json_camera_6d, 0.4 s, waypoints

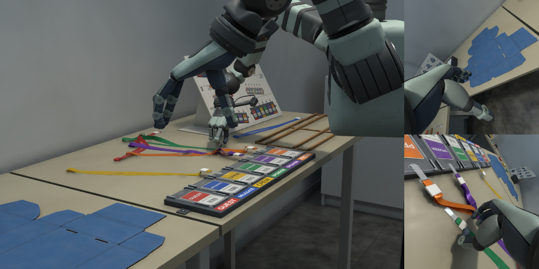R 61 35 1569, 3 97 24, -41 23 -88, 15, tips 14 20 91, 14 59 92, 5 36 62, -8 34 55. L -7 -20 732, 2 97 24, 98 3 -20, 81, tips 13 10 103, 18 -89 104, 3 -90 105, -11 -90 102. Base. Camera 427, -2 -97 -24
{"right": {"position": [0.061, 0.035, 1.569], "rotation": [0.911, 0.072, -0.407, -0.412, 0.231, -0.881], "gripper": 0.015, "thumb": [0.014, 0.020, 0.091], "index": [0.014, 0.059, 0.092], "middle": [0.005, 0.036, 0.062], "ring": [-0.008, 0.034, 0.055]}, "left": {"position": [-0.007, -0.020, 0.732], "rotation": [0.200, -0.241, 0.950, 0.980, 0.028, -0.199], "gripper": 0.081, "thumb": [0.013, 0.010, 0.103], "index": [0.018, -0.089, 0.104], "middle": [0.003, -0.090, 0.105], "ring": [-0.011, -0.090, 0.102]}, "base": [0.000, 0.000, 0.000]}

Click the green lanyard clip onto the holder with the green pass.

{"right": {"position": [0.059, 0.050, 1.573], "rotation": [0.909, 0.075, -0.409, -0.415, 0.232, -0.880], "gripper": 0.015, "thumb": [0.014, 0.020, 0.091], "index": [0.014, 0.058, 0.091], "middle": [0.005, 0.036, 0.062], "ring": [-0.008, 0.034, 0.054]}, "left": {"position": [-0.007, -0.019, 0.732], "rotation": [0.200, -0.241, 0.950, 0.980, 0.029, -0.199], "gripper": 0.081, "thumb": [0.013, 0.010, 0.103], "index": [0.018, -0.089, 0.104], "middle": [0.003, -0.090, 0.105], "ring": [-0.011, -0.090, 0.102]}, "base": [0.000, 0.000, 0.000]}
